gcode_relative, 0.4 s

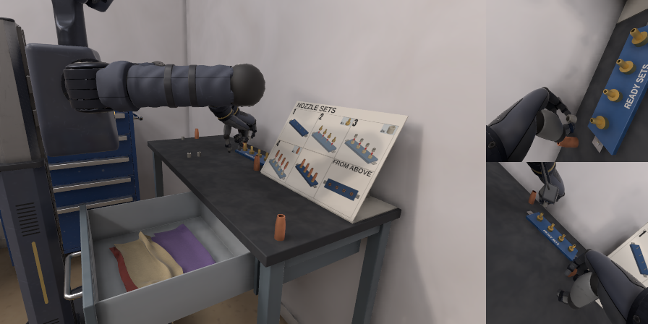R 528 -73 888, 0 0 -100, 99 13 0, 17, tips 15 24 124, 15 69 125, 6 44 74, -10 41 66, -21 39 60. L 735 141 873, 30 27 -92, -88 45 -16, 3, tips 14 -34 124, 16 -60 125, 7 -44 64, -10 -41 57, -21 -40 52. Base. Camera 4 -938 1147, 52 80 -30, 84 -54 3

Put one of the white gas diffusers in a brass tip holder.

T1 G91 G1 X0.0 Y0.0 Z0.0 A0.0 B0.0 C0.0 S17.1
T2 G91 G1 X-29.2 Y-19.8 Z-0.9 A-0.1 B-0.2 C5.9 S0.0
T2 M100 (middle) 0.1 -0.6 -1.4
T2 M100 (ring) -0.9 -0.7 -0.4
T2 M100 (little) -0.3 -1.0 -0.6
